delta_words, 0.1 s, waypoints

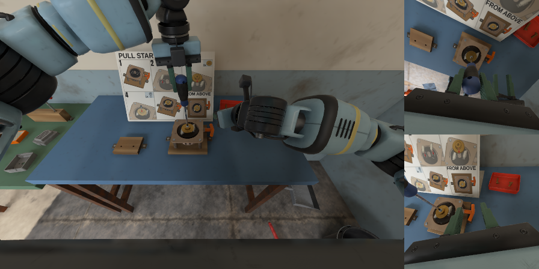R 71 317 360, -28 62 74, 94 0 35, 40. L -60 219 374, 1 100 -1, 98 -1 17, 33. Base. Head 0 50. Camera 473, 0 76 64, 100 0 0

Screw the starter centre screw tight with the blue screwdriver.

R away 1 ccw 1 L right 2 tipaway 1 cw 27 close 9 B500499500 E502498
